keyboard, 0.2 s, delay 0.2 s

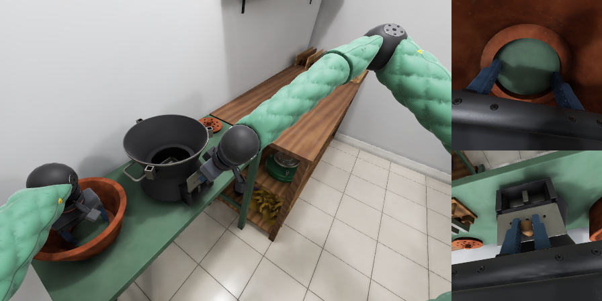R -35 466 415, -40 86 31, -60 0 -80, 19. L -366 581 296, 0 100 0, -61 0 -80, 80. Base. Camera 595, 4 66 75, 100 -6 0

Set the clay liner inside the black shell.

R> a1 f4 w1 x19 L> z15
